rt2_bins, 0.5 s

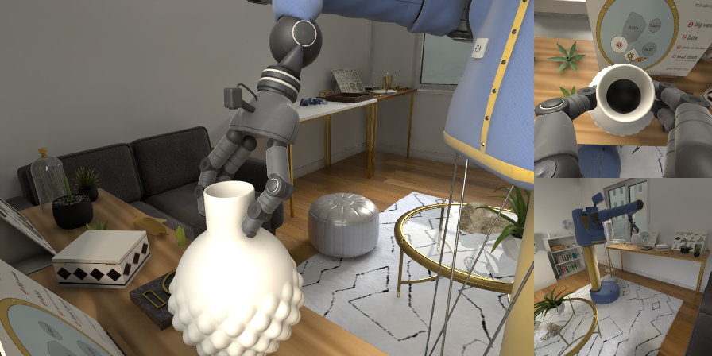R 675 331 1091, 38 38 -84, 70 -72 0, 61, tips 0 -41 176, 15 42 178, -15 44 178. Base. Camera 609 797 1306, 3 -94 -33, -100 -1 -5

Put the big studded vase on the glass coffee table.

0 129 128 136 128 128 128 177 128 128 128 128 128 128 128 128 128 128 128 128
